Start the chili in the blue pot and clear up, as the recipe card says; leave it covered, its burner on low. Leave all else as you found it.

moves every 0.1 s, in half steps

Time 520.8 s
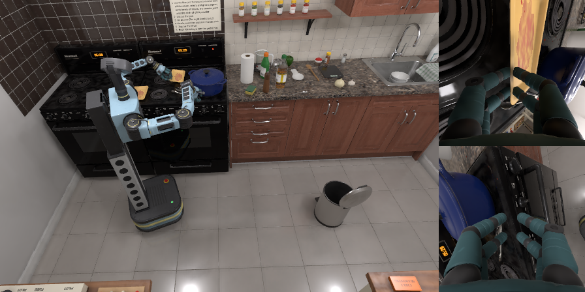C545 R452751638521579558475562425016t518484631i519516631m481516631r481484631e441717530 L385757731568573501573432501000t519507630i519493629m481493629r481508630e295718675

Re500502503 L466388499
L479372501
L487366501
L493384501
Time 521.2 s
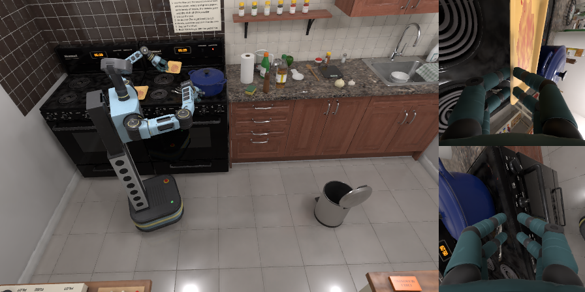C545 R452751639521579558475562426016t518484631i519516631m481516631r481484631e441717530 L381736731569572501572431501000t519507630i519493629m481493629r481508630e294717674

L496410498
L496446498
L499474499
hold
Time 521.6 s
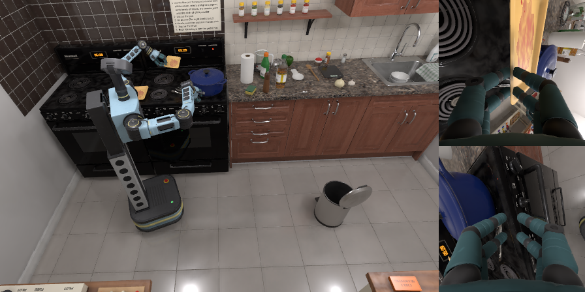C545 R452751638521578558475562426016t518484631i519516631m481516631r481484631e441717530 L381727731569572500572431501000t519507630i519493629m481493629r481508630e297716676

L500498497
L499498496501500499500
L499498496
hold
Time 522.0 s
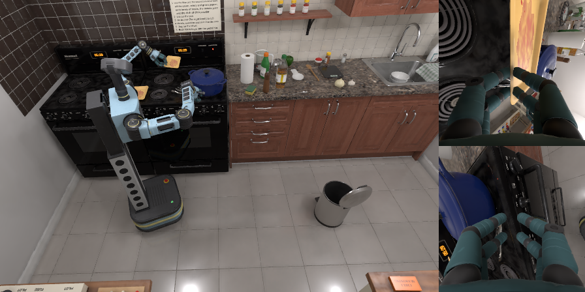C545 R452751638521578558475562426016t518484631i519516631m481516631r481484631e441717530 L381727731569572501572431501000t519507630i519493629m481493629r481508630e297716676

hold
B498501501
B491504505
B481508511
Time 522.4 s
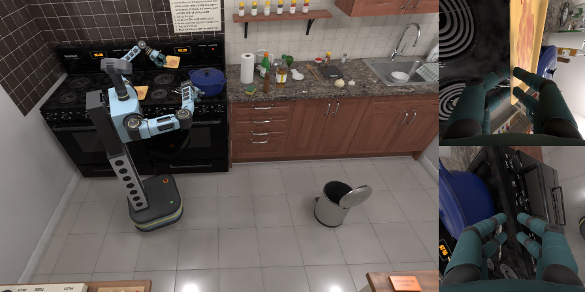C545 R450751639520579559475562425016t518484631i519516631m481516631r481484631e440717530 L378728732569572501572431501000t519507630i519493629m481493629r481508630e295716676

B471512516
B462515521
B454518525
B447521530
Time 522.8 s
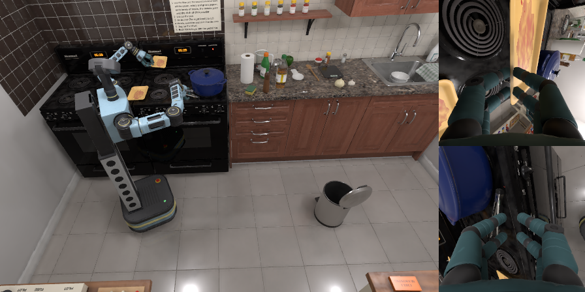C545 R425751647516579560480562424016t518484631i519516631m481516631r481484631e426717536 L348727734569572506572431506000t519507630i519493629m481493629r481508630e272716673

B441523532
B437524535
B434525536
B433526537
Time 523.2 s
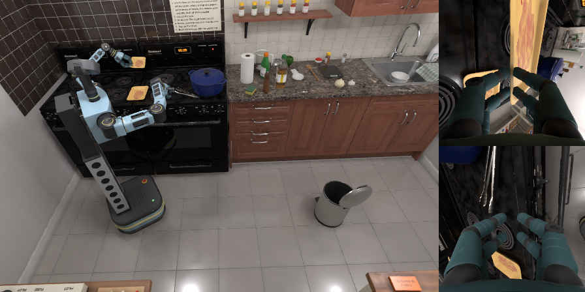C545 R388751655510579561488562422016t518484631i519516631m481516631r481484631e400717545 L302727734568572513571431513000t519507630i519493629m481493629r481508630e234716666

B433526537
B435525536
B438523534
B443522532
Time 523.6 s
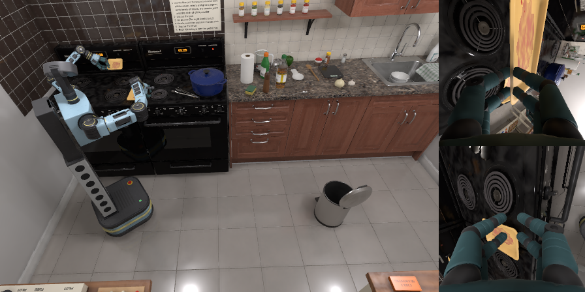C545 R349751659504579562496562422016t518484631i519516631m481516631r481484631e372717551 L256728729567572519569431520000t519507630i519493629m481493629r481508630e195716655

B449520529
B457517524
B465514519
B474511515
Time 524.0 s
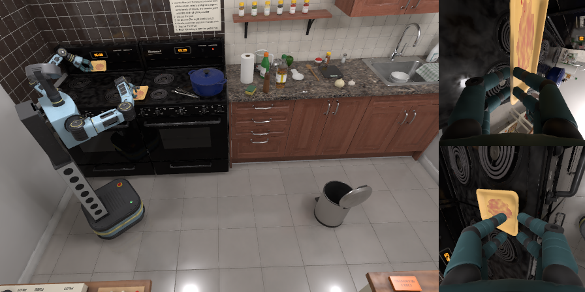C545 R324751659500578562501562422016t518484631i519516631m481516631r481484631e353717553 L227727723565572524568430525000t519507630i519493629m481493629r481508630e168716644

B483507510
hold
hold
hold
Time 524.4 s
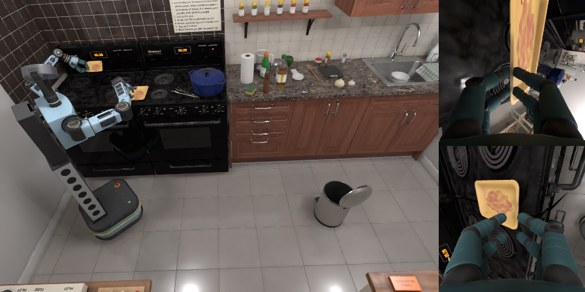C545 R321751659499578562502562422016t518484631i519516631m481516631r481484631e348717554 L222727722565572525567431525000t519507630i519493629m481493629r481508630e162716641

hold
hold
hold
hold
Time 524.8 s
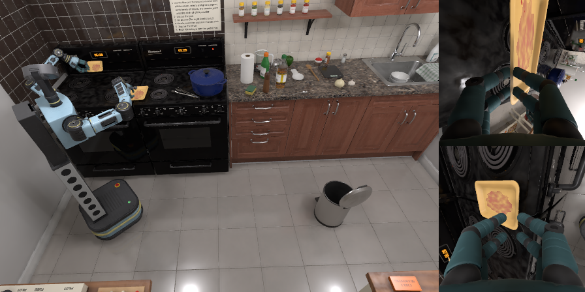C545 R320751659499578562502562422016t518484631i519516631m481516631r481484631e348717554 L222727722565572525567431525000t519507630i519493629m481493629r481508630e162716641

hold
hold
R500518506
R498538513
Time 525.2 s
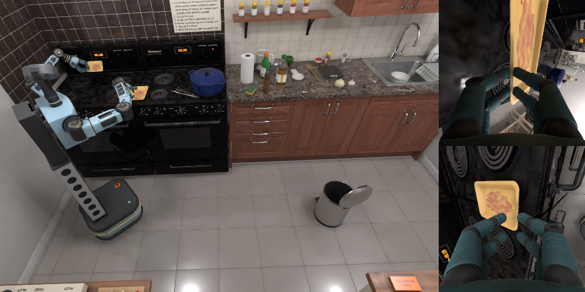C545 R321752660499578562502562422016t518484631i519516631m481516631r481484631e348717554 L222727722565572525567431525000t519507630i519493629m481493629r481508630e162716641

R498554518499500501500 Lt500483491r500472482
R498554518
R500538511
hold
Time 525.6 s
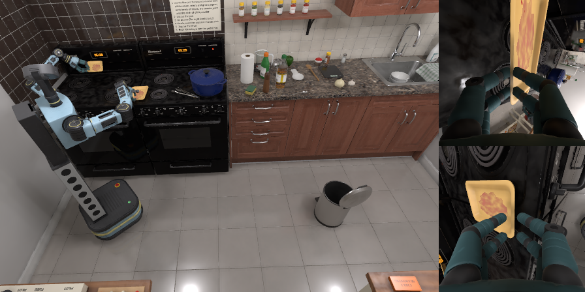C545 R320761663499579561502561421016t518484631i519516631m481516631r481484631e346721557 L222728722565572524567431525000t519507630i519493629m481493629r481507630e162716641

hold
hold
hold
R500510506
